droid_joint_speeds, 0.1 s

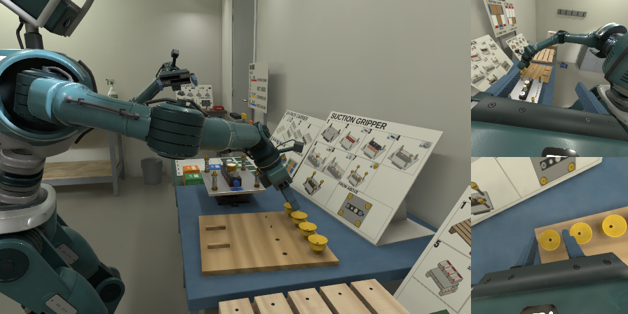R joints 77 52 -91 88 -126 65 66, 597 -339 57, 47 -18 -86, -34 -94 1, 50. L joints 51 38 -19 98 -55 85 -53, 434 126 351, -15 -96 -22, -97 18 -14, 110. Torso joints 405. Base. Camera 106 -963 386, 44 86 -26, 89 -45 1

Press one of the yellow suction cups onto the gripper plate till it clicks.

[-0.07, -0.01, -0.02, -0.01, -0.08, -0.06, 0.08, 0.55, 0.00, 0.00, 0.00, 0.00, 0.00, 0.00, 0.00, 0.00, 0.000, 0.000, 0.000, 0.00]
